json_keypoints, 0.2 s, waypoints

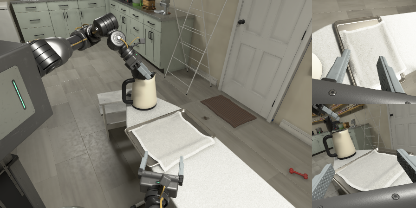R 563 143 1055, -10 99 4, 100 10 0, 108. L 396 518 1156, 70 5 -72, 25 -95 17, 47. Camera 641 -299 1596, -20 79 -58, 97 26 3
{"right": {"points": [574.6, 24.0, 1051.0, 499.0, 137.1, 1055.2, 626.8, 149.6, 1055.4]}, "left": {"points": [312.9, 512.5, 1242.2, 404.7, 486.5, 1162.1, 388.1, 550.4, 1150.4]}}

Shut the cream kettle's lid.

{"right": {"points": [573.8, 24.0, 1050.6, 498.2, 137.1, 1054.8, 626.0, 149.6, 1054.9]}, "left": {"points": [271.3, 522.7, 1265.4, 361.6, 495.8, 1183.9, 345.3, 559.9, 1172.3]}}
